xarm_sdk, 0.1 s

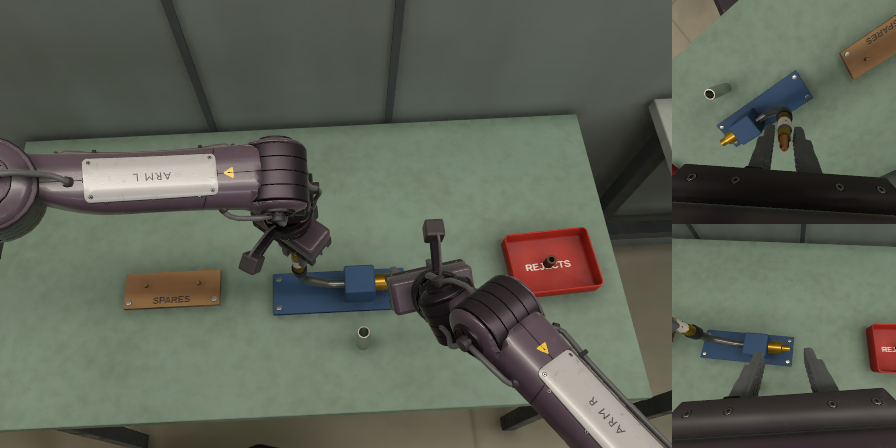R 502 -225 216, 52 23 -82, 40 -91 1, 46. L 502 -40 200, 0 0 -100, 43 90 0, 21. Base. Camera 171 -189 1052, 42 10 -90, 20 -98 -2
right.set_servo_cartesian([501.8, -224.7, 215.5, 179.6, -34.6, 24.0])
right.set_gripper_position(358)
left.set_servo_cartesian([501.8, -40.1, 200.3, -179.9, -0.2, 154.5])
left.set_gripper_position(166)
base.move(0.0, 0.0, 0.0)

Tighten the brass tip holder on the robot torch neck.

right.set_servo_cartesian([501.8, -224.7, 215.0, 179.6, -34.5, 24.0])
left.set_servo_cartesian([501.6, -39.6, 200.6, -180.0, -0.3, 165.1])
left.set_gripper_position(21)
